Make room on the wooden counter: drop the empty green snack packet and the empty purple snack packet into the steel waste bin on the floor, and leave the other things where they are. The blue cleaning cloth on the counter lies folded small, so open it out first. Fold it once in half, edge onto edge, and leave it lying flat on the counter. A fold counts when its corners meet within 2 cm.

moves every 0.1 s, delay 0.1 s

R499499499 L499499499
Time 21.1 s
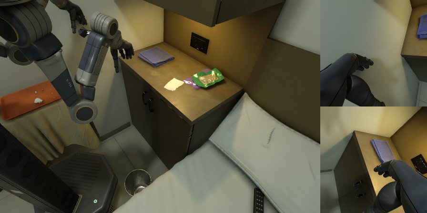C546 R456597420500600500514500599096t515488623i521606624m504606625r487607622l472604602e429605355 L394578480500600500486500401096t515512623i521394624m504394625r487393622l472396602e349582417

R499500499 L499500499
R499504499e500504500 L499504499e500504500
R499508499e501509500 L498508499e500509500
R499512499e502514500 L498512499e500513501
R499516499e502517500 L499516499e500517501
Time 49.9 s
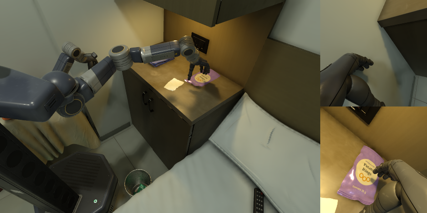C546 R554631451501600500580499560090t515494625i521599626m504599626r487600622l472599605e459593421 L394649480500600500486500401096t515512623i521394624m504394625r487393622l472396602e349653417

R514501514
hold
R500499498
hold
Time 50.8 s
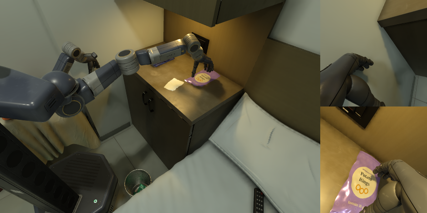C546 R558632454501600500582499558090t515494625i521599626m504599626r487600622l472599605e463594417 L394649480500600500486500401096t515512623i521394624m504394625r487393622l472396602e349653417

R498499498
hold
hold
hold
R504518507
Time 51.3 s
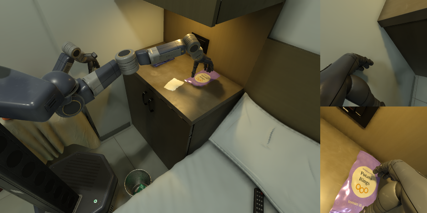C546 R557632454501600500582499558090t515494625i521599626m504599626r487600622l472599605e463594418 L394649480500600500486500401096t515512623i521394624m504394625r487393622l472396602e349653417

R509535515
R507533511
R502519503
R498506500
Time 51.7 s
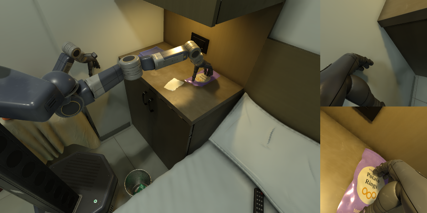C546 R561644459501600500582499558090t515494625i521599626m504599626r487600622l472599605e468600414 L394649480500600500486500401096t515512623i521394624m504394625r487393622l472396602e349652417

Rt500506501i500497500m500499500r500495500l500498501
Rt501519502i500490501m501495500l500496502
Rt502535501i499483502m501490500
Rt502541498i499481501m501488500r500497500l500497501
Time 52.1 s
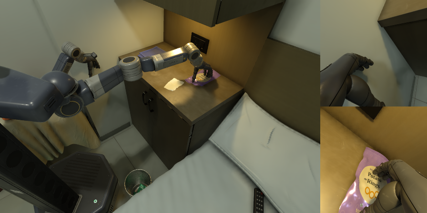C546 R560644459501600501582499558080t514499626i521593626m504597625r487596622l472597606e468600414 L394649479500600500486500401096t515512623i521394624m504394625r487393622l472396602e349652417

Rt503535496i500485500m500490500r500496500l500497501
R500505499t502524493i500489498m500492499r500494500l500496502
Rt503531485i500471492m500473496r500487500l500489502
Rt502523488r500481500l500481502
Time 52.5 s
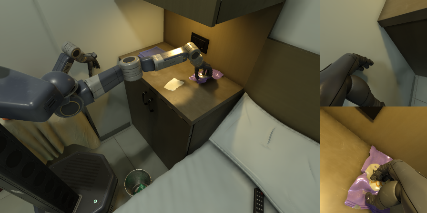C546 R560644459502600501582498558027t516538622i520576626m504584625r487590622l473592608e468600414 L394649480500600500486500401096t515512623i521394624m504394625r487393622l472396602e349652417

Rt502515492i500479494r500478500l500478501
Rt500510496i500487496m500490498r500482500l500482500
Rt500511495i500486496m500491498r500488500l500488500
Rr500493500
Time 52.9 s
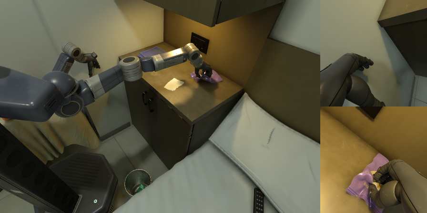C546 R560645459502600501582498558000t519548617i520561623m504564623r487566622l472569610e467601414 L394649480500600500486500401096t515512623i521394624m504394625r487393622l472396602e349652418

Rt500513494i500485495m500492498r500495500l501495499
Rt500514493i499485495m501492498r500496500l501496499
Rt500515493i499484494m501492498r500497500l500496500
Ri499483494r500497500l500496500
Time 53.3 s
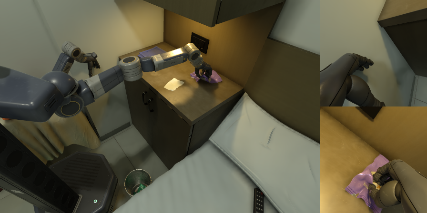C546 R560645459502600501582498558000t519548618i520561624m504560623r487560622l472562609e467600414 L394649479500600500486500401096t515512623i521394624m504394625r487393622l472396602e349652417

R498500498t501516492i500482494m500492498r500497500
R494491494t501517491l501497500
R489480489i500481493m500492497r500498500e487488514
R487472487t501519490i499480492m500492497r500498500l500497500
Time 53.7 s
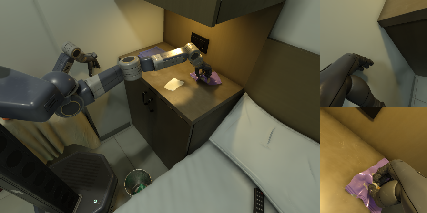C546 R559642457501600501582499558000t519548618i521560625m504557624r487556622l472559609e464598417 L394649480500600500486500401096t515512623i521394624m504394625r487393622l472396602e349653418

R486472487r500498500
R488473487i499479492m501492497r500498500
R488474487t501520490l500499500
R488473488t501520489i499478491m501492497r500498500l500499500
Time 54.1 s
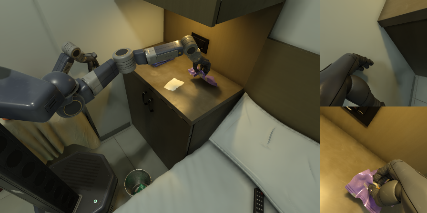C546 R554631452501600501582498558000t519548619i521560625m504556624r487554622l472556609e458592422 L394649480500600500486500401096t515512623i521394624m504394625r487393622l472396602e349653418

R489475489t500521489l500498500
R493484492t501521488i500477491m500492497r500498500
hold
hold
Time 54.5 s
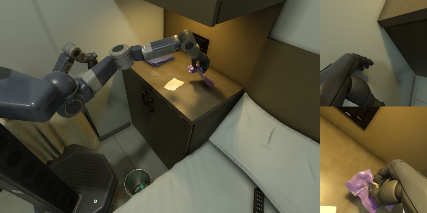C546 R552626450501600500581499558000t518550619i519562626m504555624r487554622l472556609e456591423 L394649480500600500486500401096t515512623i521394624m504394625r487393622l472396602e349653418

Ri500475490m500491496l501498500
Rt500519489r500498499l500498500
R497489498m501490495
R497489497
